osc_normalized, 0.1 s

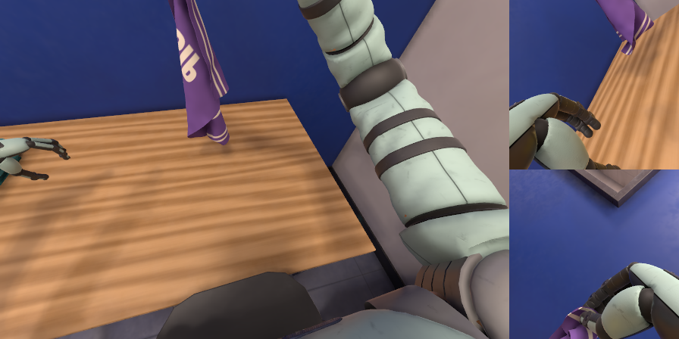R 580 2 1310, 53 26 -81, 72 36 59, 0, tips 13 36 102, 16 47 104, 3 47 104. L 515 360 990, 19 -17 -97, -73 63 -25, 45, tips 12 -11 105, 18 -68 105, 3 -69 105. Base. Head -15 45. Camera 147 -19 1339, 57 -18 -80, -26 -97 4

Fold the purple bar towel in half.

[0.012, 0.069, -0.008, 0.016, -0.007, 0.036, 1.00, 0.000, 0.000, 0.000, 0.000, 0.000, 0.000, 0.000, 0.000, 0.000, -0.009, 0.016, -0.005, -0.013, -0.022, 0.010, -0.13, 0.000, 0.000, 0.000, 0.000, 0.000, 0.000, 0.000, 0.000, 0.000, 0.000, 0.000, 0.000, 0.000, 0.000]
